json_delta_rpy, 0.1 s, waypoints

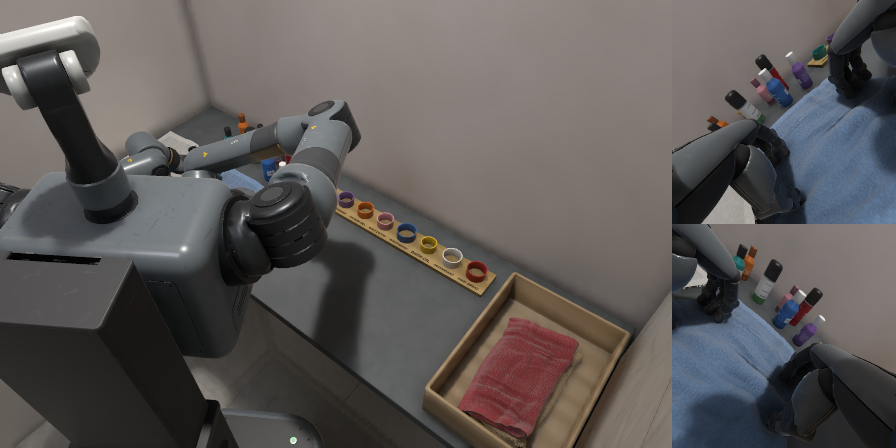R 478 7 18, 1 -1 -100, 85 -52 2, 44, tips 17 18 123, 27 80 124, 6 78 125, -15 78 121. L 580 142 17, 2 -1 -100, -73 68 -2, 44, tips 17 -18 123, 26 -79 124, 6 -78 124, -15 -78 121. Base. Camera -386 -363 933, 68 11 -72, 11 -99 -4

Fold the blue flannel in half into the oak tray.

{"right": {"position": {"x": -1.5, "y": 1.3, "z": -2.5}, "rotation": {"roll": -0.1, "pitch": 0.2, "yaw": 0.1}, "thumb": {"thumb_x": -0.2, "thumb_y": 2.5, "thumb_z": 0.2}, "index": {"index_x": 0.0, "index_y": -1.0, "index_z": 0.0}, "middle": {"middle_x": 0.0, "middle_y": -1.0, "middle_z": 0.0}, "ring": {"ring_x": 0.0, "ring_y": -5.0, "ring_z": 0.0}}, "left": {"position": {"x": -1.4, "y": 2.4, "z": -4.2}, "rotation": {"roll": 0.1, "pitch": 0.3, "yaw": 0.0}, "grip": 0.44, "thumb": {"thumb_x": -0.2, "thumb_y": -4.3, "thumb_z": 0.1}, "index": {"index_x": 0.0, "index_y": 2.8, "index_z": 0.0}, "middle": {"middle_x": 0.0, "middle_y": 0.0, "middle_z": 1.0}, "ring": {"ring_x": 0.0, "ring_y": 5.0, "ring_z": 0.0}}, "base": {"forward": 0.1, "left": 0.0, "turn_left": -0.1}}
